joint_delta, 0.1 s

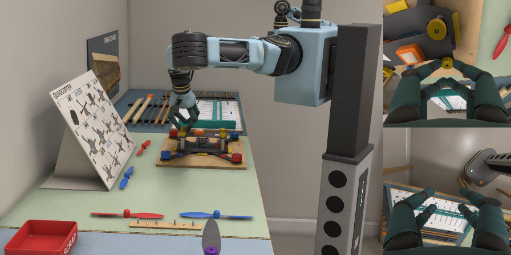R joints 116 98 -90 120 -79 114 70, 325 -423 254, 0 0 -100, -70 71 0, 42, tips 19 -29 131, 19 29 131, -19 29 131, -19 -29 131. L joints 107 68 -119 126 -86 56 70, 403 175 87, 10 -34 -94, 96 29 0, 16, tips 18 16 130, 19 -16 131, -19 -6 127, -19 5 127. Torso joints 721. Base. Camera -486 1550 509, 51 -82 -26, -84 -54 2

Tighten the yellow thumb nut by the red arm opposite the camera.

R499499499499500499500500t500499501i500500500m500500500r500500500 L460439544398653599036485t500488495i500521491m500509496r500490495 B500500500
